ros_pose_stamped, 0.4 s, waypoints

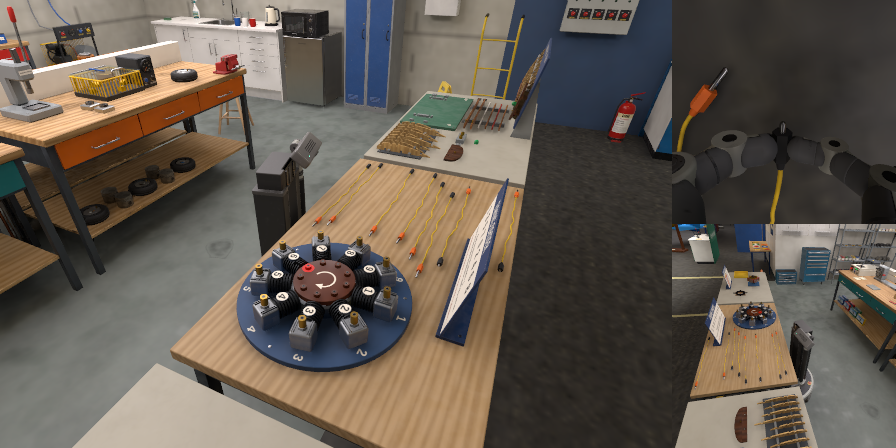R 654 282 63, -6 -3 -100, -85 52 3, 7, tips 0 -18 158, 30 111 167, 0 13 160, -30 113 167. Base. Camera 404 -1338 1644, -16 82 -56, 98 19 0
pose: {position: {x: 0.6539, y: 0.2819, z: 0.0634}, orientation: {x: 0.489, y: -0.872, z: -0.002, w: 0.032}}
gripper: {position: 0.0074}
thumb: {thumb_x: 0.0000, thumb_y: -0.0178, thumb_z: 0.1576}
index: {index_x: 0.0303, index_y: 0.1114, index_z: 0.1670}
middle: {middle_x: 0.0000, middle_y: 0.0129, middle_z: 0.1599}
ring: {ring_x: -0.0303, ring_y: 0.1127, ring_z: 0.1667}
base: {forward: 0.0000, left: 0.0000, turn_left: 0.000}

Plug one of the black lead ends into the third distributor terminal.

pose: {position: {x: 0.6444, y: 0.2112, z: 0.0852}, orientation: {x: 0.464, y: -0.885, z: 0.005, w: 0.047}}
gripper: {position: 0.0000}
thumb: {thumb_x: 0.0000, thumb_y: -0.0098, thumb_z: 0.1537}
index: {index_x: 0.0303, index_y: 0.1061, index_z: 0.1699}
middle: {middle_x: 0.0000, middle_y: 0.0007, middle_z: 0.1540}
ring: {ring_x: -0.0303, ring_y: 0.1132, ring_z: 0.1656}
